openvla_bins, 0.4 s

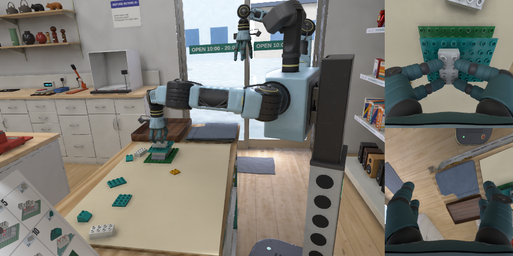R 270 -373 1379, 6 95 31, -53 29 -80, 112, tips 19 -66 131, 19 66 131, -19 66 131, -19 -66 131. L -150 72 1209, 5 95 31, 19 -32 93, 14, tips 19 15 109, 19 -15 109, -19 -15 109, -19 15 109. Base. Camera 518, -6 -95 -31

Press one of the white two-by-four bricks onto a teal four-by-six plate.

128 128 128 128 128 128 255 128 128 128 128 128 128 128 128 128 128 128 128 129 134 130 128 128 128 0 128 128 128 128 128 128 128 128 128 128 128 128 128 128 128
